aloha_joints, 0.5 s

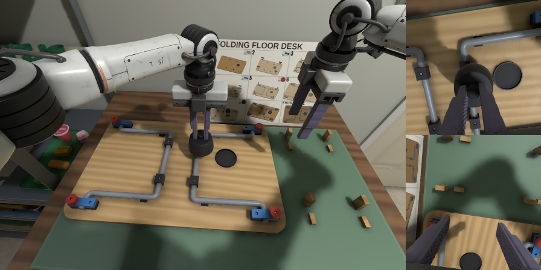R joints 92 57 -86 95 -88 95 -40, 483 -322 179, 0 1 -100, -98 20 0, 80. L joints 91 -7 -96 51 -85 86 -134, 529 -60 122, -1 0 -100, -20 -98 0, 20. Torso joints 375. Base. Camera 148 -12 543, 66 -10 -74, -14 -99 0
[1.583, -0.123, -1.674, 0.888, -1.483, 1.503, -2.340, 0.16, 1.611, 0.995, -1.506, 1.655, -1.536, 1.665, -0.706, 0.63, 0.375, 0.000, 0.000, 0.000]

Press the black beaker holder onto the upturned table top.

[1.578, -0.191, -1.673, 0.769, -1.488, 1.503, -2.391, 0.08, 1.617, 1.015, -1.502, 1.655, -1.533, 1.678, -0.724, 0.63, 0.375, 0.000, 0.000, 0.000]
